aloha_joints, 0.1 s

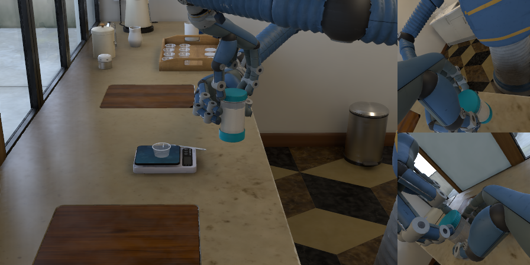R joints 74 49 82 93 3 -22 -32, 683 -47 163, -28 92 -27, 96 29 0, 63, tips 27 26 198, 41 115 200, 11 115 199, -19 69 90. L joints 97 5 86 50 -47 -95 -97, 670 -45 234, 2 0 -100, 80 59 2, 68, tips 33 -20 198, 42 -114 200, 10 -113 200, -19 -69 90. Torso joints 341. Camera 804 1406 717, -2 -92 -39, -100 2 0
[1.689, 0.083, 1.504, 0.872, -0.822, -1.662, -1.686, 0.44, 0.033, -0.020, 0.198, 0.042, -0.114, 0.200, 0.010, -0.113, 0.200, -0.019, -0.069, 0.090, 1.299, 0.859, 1.423, 1.625, 0.060, -0.385, -0.552, 0.41, 0.027, 0.026, 0.198, 0.041, 0.115, 0.200, 0.011, 0.115, 0.199, -0.019, 0.069, 0.090, 0.341]

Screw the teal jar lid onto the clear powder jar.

[1.689, 0.088, 1.502, 0.883, -0.820, -1.653, -1.675, 0.45, 0.033, -0.018, 0.198, 0.042, -0.115, 0.200, 0.010, -0.114, 0.200, -0.019, -0.069, 0.089, 1.311, 0.849, 1.411, 1.603, 0.054, -0.420, -0.542, 0.31, 0.027, 0.065, 0.190, 0.040, 0.098, 0.197, 0.011, 0.100, 0.195, -0.019, 0.069, 0.090, 0.341]
